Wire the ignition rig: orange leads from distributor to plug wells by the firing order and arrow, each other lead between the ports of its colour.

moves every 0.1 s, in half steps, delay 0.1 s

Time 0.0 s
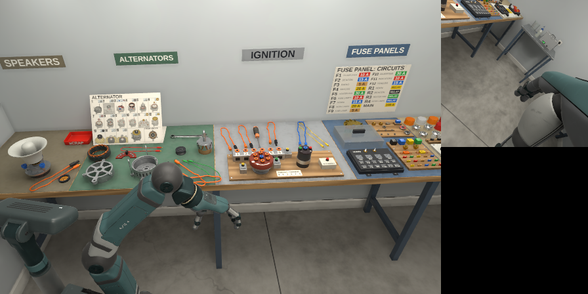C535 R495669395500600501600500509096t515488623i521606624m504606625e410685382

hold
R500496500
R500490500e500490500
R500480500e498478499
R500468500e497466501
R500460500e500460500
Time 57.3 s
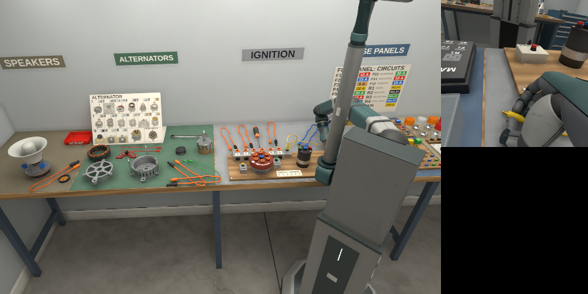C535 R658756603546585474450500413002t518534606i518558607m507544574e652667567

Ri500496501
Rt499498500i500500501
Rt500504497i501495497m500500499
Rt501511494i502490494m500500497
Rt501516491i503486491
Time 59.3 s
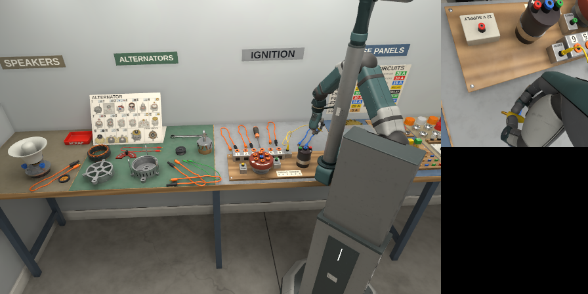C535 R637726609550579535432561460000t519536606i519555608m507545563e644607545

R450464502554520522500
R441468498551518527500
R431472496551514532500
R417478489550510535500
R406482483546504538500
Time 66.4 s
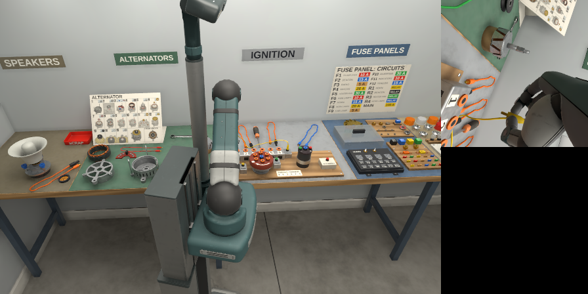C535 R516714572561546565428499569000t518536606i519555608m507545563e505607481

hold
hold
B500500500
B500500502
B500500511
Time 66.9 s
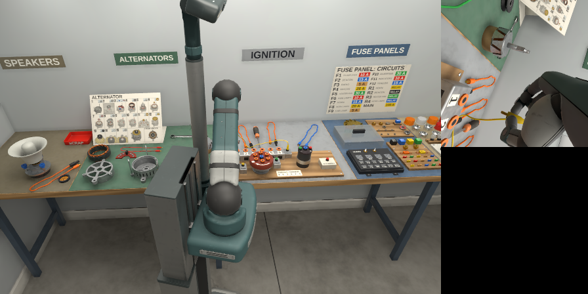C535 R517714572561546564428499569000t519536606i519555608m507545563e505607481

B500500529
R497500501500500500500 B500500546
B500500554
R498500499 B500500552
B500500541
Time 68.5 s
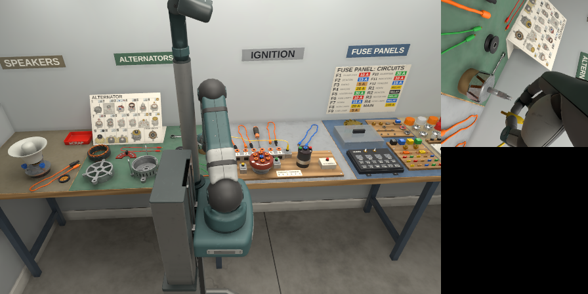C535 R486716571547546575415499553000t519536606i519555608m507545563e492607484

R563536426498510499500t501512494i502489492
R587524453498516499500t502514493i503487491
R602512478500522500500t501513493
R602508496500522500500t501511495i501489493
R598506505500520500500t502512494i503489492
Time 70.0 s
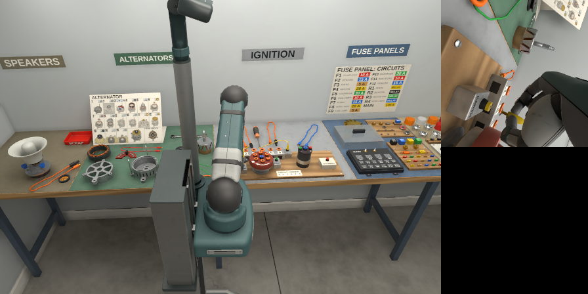C535 R528732556566547559434499575000t519536607i519555608m507545563e511617491

hold
hold
R501506498
R499512497
R499514497
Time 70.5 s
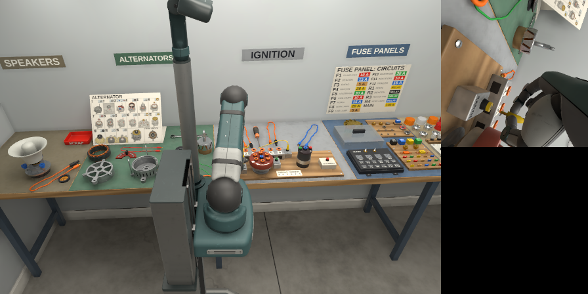C535 R528732556566547559434499575000t519536607i520555608m507545563e512617491

R499512497
R499508497
hold
hold
hold
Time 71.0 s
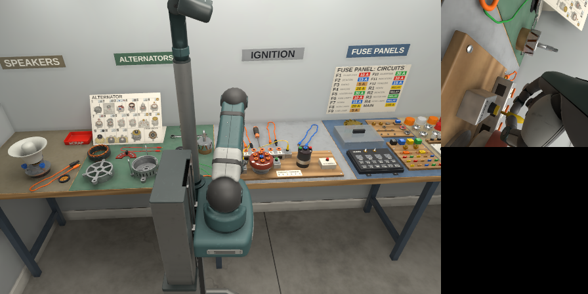C535 R527735556566547559434499575000t519536607i520555608m507545563e512619493

R500502500
R500504500
R500504500
hold
R500502500
R500504500
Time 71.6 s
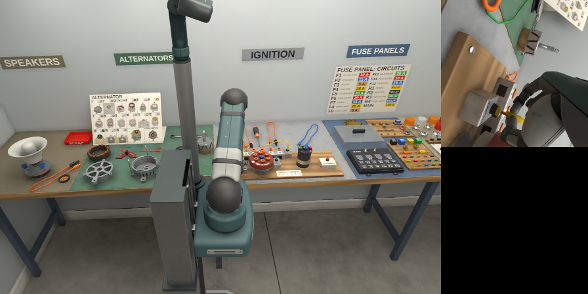C535 R527736556566547559434499575000t519536607i520555608m507545563e512620493

hold
R501502498
R501504498
Rt502509496i501490494
Rt502511495i501489492
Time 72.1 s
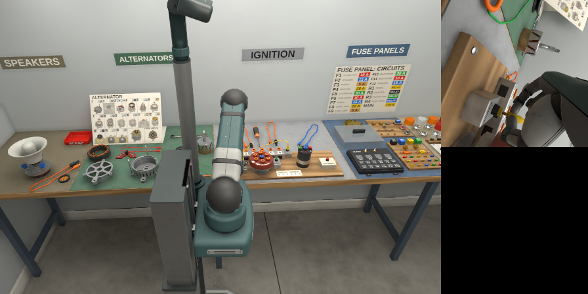C535 R527737556566547559434499575000t519536607i520555608m507545563e512621494

Rt502513493i500486490
Rt502515491i498484488
Rt503514492i501486490
Rt503510495i501490493m500501499
Rt503508496i501492495
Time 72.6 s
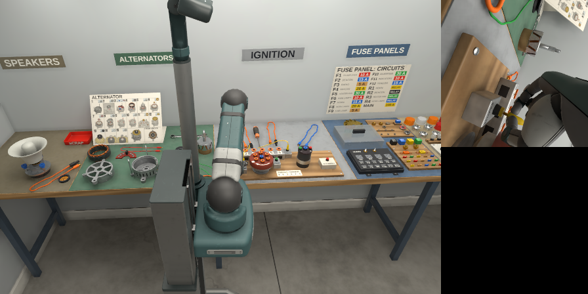C535 R527737556566547559434499575000t518536607i519555608m507545563e512621494

Ri501491494
Rt503510495i500490493m500500501
R499500497i501491494
R498500495
R498502495
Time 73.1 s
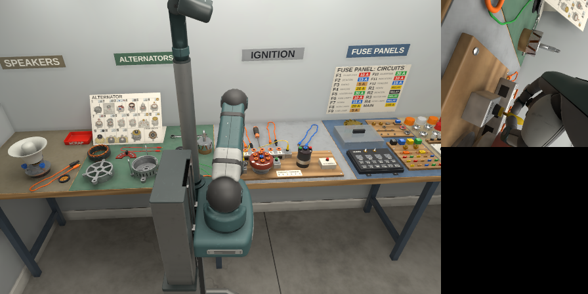C535 R527737556566547559434499575000t519536607i519555608m507546563e512621494

R499506497
R499510497t502511494i502490493
R498512499t503513493i503488492
R498514495t503515492i503486490
R500518491498500499500t503517490i502484488
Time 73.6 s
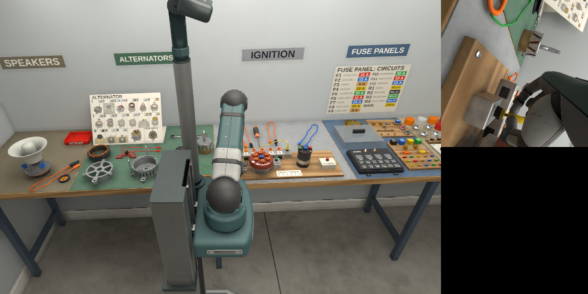C535 R527738555566547559434499575000t518536607i519555608m507546563e512622494

R502516492t504519489i504483487
R505516494t503520486i505481486
R506514496
R503512499
hold
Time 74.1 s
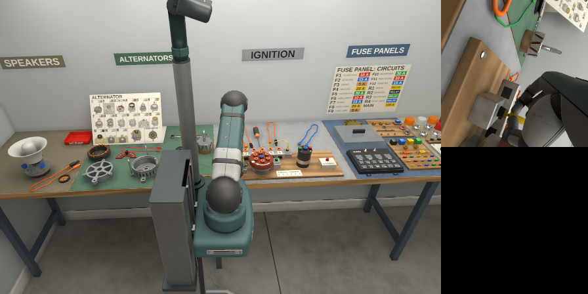C535 R527739555566546559434499575000t517537606i518556608m507546563e512623495

R500508496
hold
hold
R501502498t502514491i503485490
R500500500t501504498i501495498
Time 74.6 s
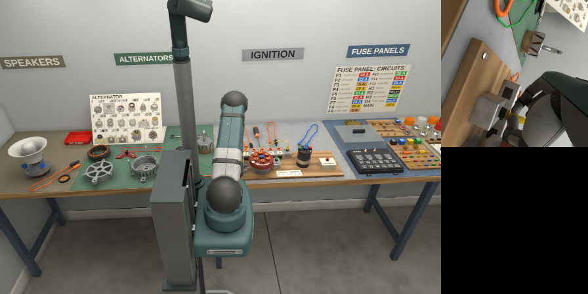C535 R527739555566547559434499575000t517537606i518556609m507546563e512623495

Rt500499500i500501500
Rt500496500i499504500
Rt500494500i499507499
Rt500492501i499508499m500499505
Rt500497500i499505499m500499506
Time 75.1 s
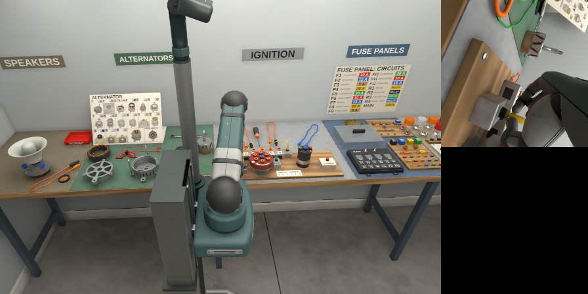C535 R527739555566547559434500575006t517533606i518561608m507546563e512623495

R500498500i500501500m500500506
Rt501501500m499500506
Rm499499505
R495492496m500499504
R487480489500498500500
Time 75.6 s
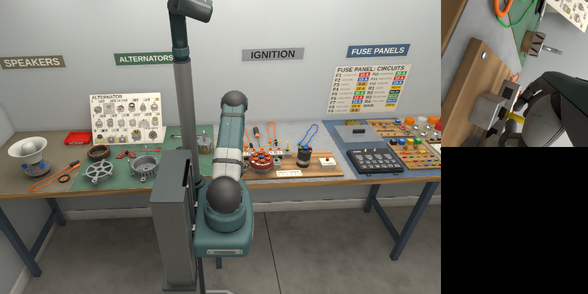C535 R527739555566547559434500575008t518531607i518564608m506544572e512623495

R484470483500496500500m500500502
R482464482m500500501
R482450482500496500500
R484428483
R484408483500496500500
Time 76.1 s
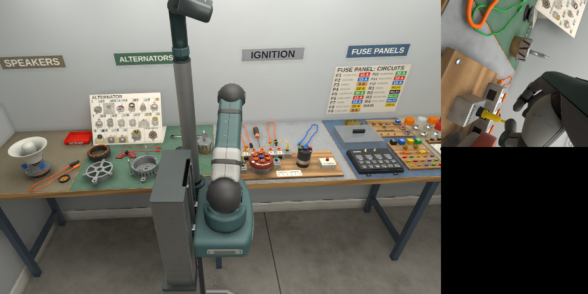C535 R522728551564547561431500573008t518531607i518563608m506544574e509614490

R485396486
R486392487500498500500
R486392487500498500500
R490416489500498500500
R494460495
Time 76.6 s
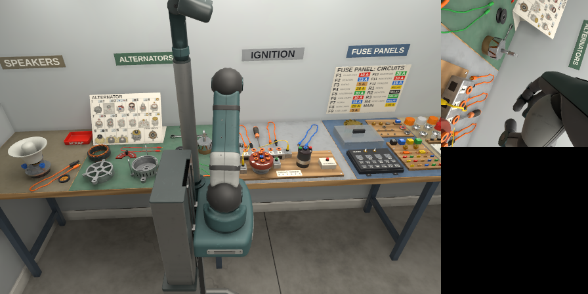C535 R518699547562547563429499571008t518531607i518563608m506544574e505591466

hold
R501502503
hold
B502500501
B507500503
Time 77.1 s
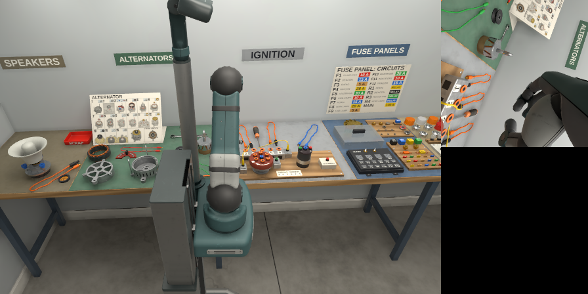C535 R518697546562547563429499570008t518531607i518563608m506544574e504588460

B514500507
B521500511
B529500515
B536501518
B542501522
